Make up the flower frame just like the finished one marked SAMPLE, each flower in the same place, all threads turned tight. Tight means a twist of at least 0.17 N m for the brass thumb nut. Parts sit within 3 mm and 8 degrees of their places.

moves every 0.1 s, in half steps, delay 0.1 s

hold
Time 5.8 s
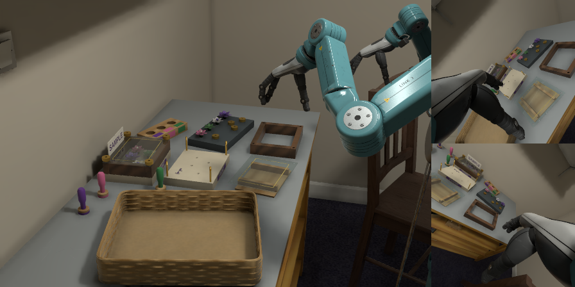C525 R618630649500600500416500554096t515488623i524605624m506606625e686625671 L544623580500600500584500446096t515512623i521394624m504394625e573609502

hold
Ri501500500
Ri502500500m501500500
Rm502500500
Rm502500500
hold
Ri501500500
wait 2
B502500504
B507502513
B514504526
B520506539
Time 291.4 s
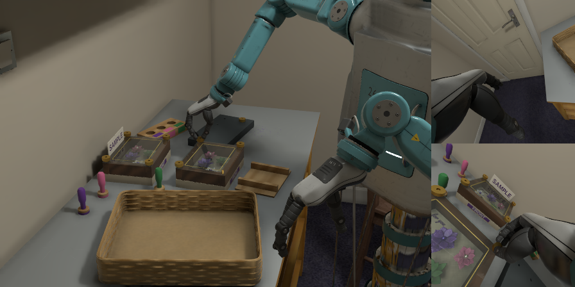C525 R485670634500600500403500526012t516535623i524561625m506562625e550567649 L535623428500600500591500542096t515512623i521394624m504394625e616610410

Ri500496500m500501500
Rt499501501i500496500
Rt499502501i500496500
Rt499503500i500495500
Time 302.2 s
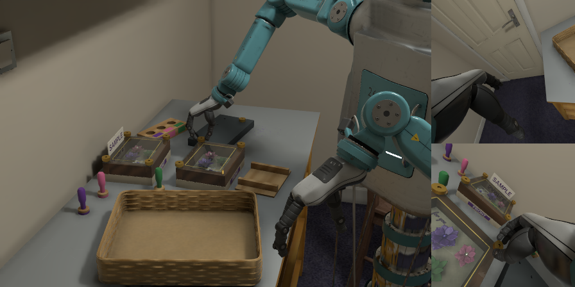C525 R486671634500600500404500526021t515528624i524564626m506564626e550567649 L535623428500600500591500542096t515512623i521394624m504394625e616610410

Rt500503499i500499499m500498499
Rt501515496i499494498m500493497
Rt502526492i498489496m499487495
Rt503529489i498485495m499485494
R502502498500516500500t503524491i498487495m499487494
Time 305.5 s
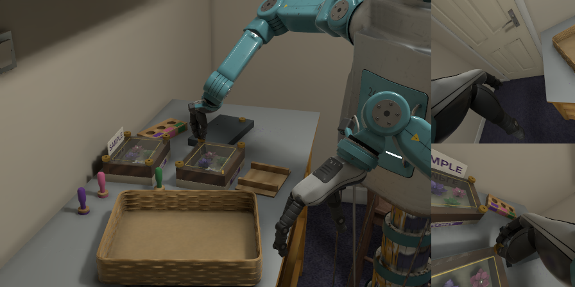C525 R485670634499600501459498591009t510537622i523558624m507563625e543579645 L535623428500600500591500542096t515512623i521394624m504394625e616610410

Rt506487501m500504500
Rt502496500
Rt499501500
R504492499500504498500
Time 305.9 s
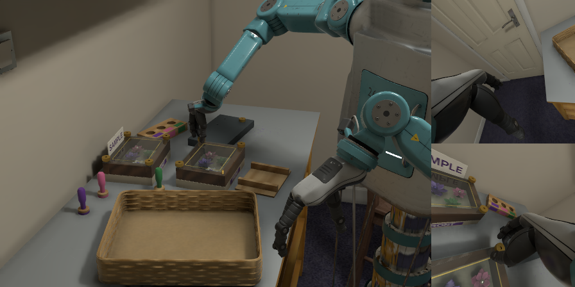C525 R485671634499600501459499591032t517522624i524569626m507569625e543579644 L535623428500600500591500542096t515512623i521394624m504394625e616610410

R508480500497506496500t499501500i500501500m500501500
R509462502499504496500t500497500i500504500m500503500
R505444503t500497500
R500444500i500502500
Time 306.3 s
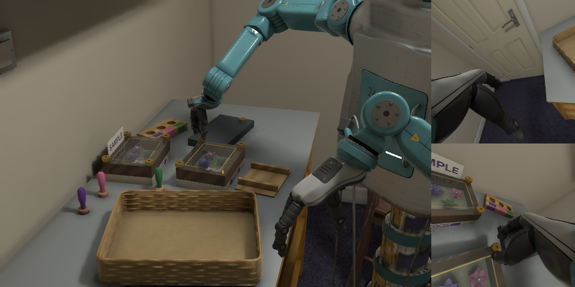C525 R486666634500600500462500592032t515524624i524570626m507570625e544576645 L535623428500600500591500542096t515512623i521394624m504394625e616610410

R500456500
R500474500
R500488500
hold
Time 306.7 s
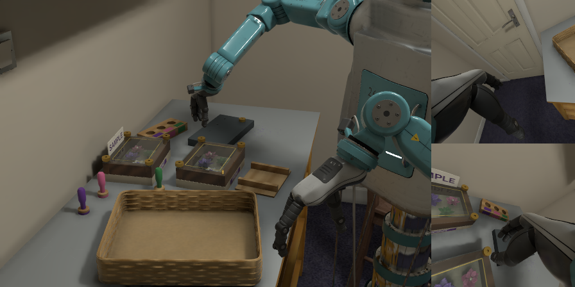C525 R486657634501600500462500592036t515522625i524572626m507572625e546571647 L535623428500600500591500542096t515512623i521394624m504394625e616610410

hold
hold
B498501495
B495503481
B491506464
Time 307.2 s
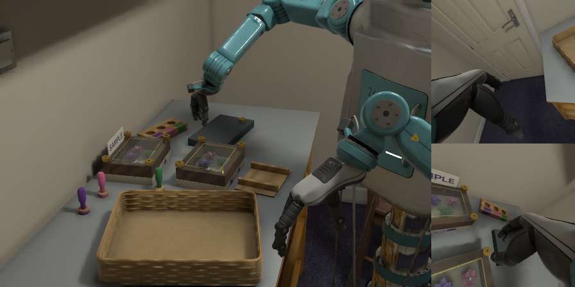C525 R487657634501600500462500593036t515522625i524572626m507572625e547571648 L535624428500600500591500542096t515512623i521394624m504394625e615610410

B487508450
B484510440
B484510436
B484510438
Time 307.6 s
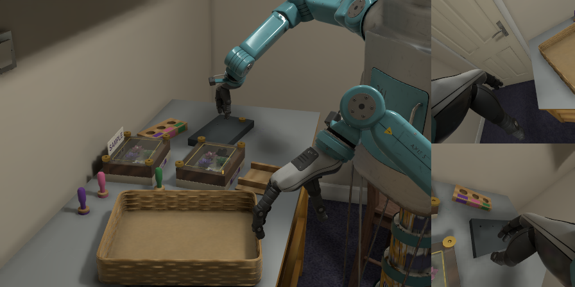C525 R513657654501600500478500598036t515522625i524572626m507572625e579571658 L526623443500600500597500526096t515512623i521394624m504394625e600610412

B486509445
B489507457
B493504473
B498502489
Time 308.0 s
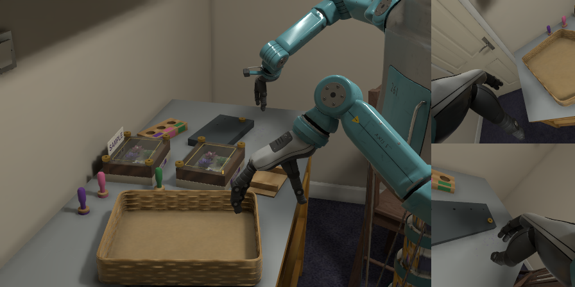C525 R539657667501600500492500600036t515522625i524572626m507572625e600571661 L521623456500600500599500512096t515512623i521394624m504394625e591610414

hold
hold
hold
hold
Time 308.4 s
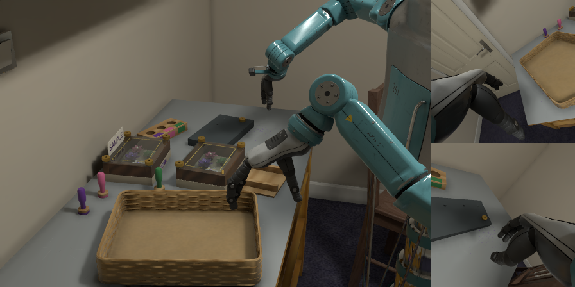C525 R541657668501600500494500600036t515522625i524572626m507572625e603571661 L520624458500600500600500510096t515512623i521394624m504394625e590610415

hold
hold
R489508516500496500500
R476518535500492500500
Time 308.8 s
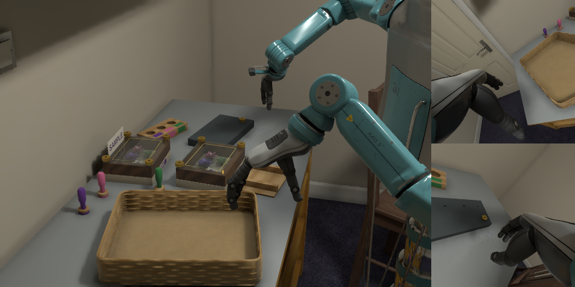C525 R541657669501600500494500600036t515522625i524572626m507572625e603571661 L520623458500600500600500510096t515512623i521394624m504394625e590610415

R464528556500490500500
R453534570501488502500
R449536575501486502500
R449536575501484502500
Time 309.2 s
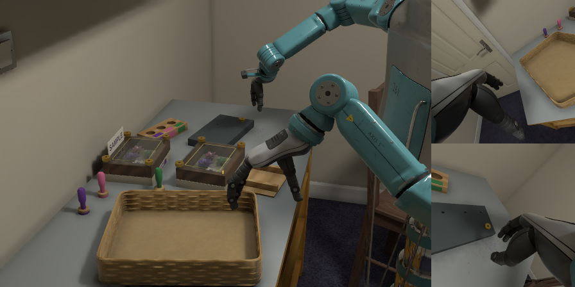C525 R533663681501600500486500599036t515522625i524572626m507572625e600576660 L520623458500600500600500510096t515512623i521394624m504394625e590610415

R449536575501484502500
R453536570501484502500
R466534548501490502500
R482530525501496502500
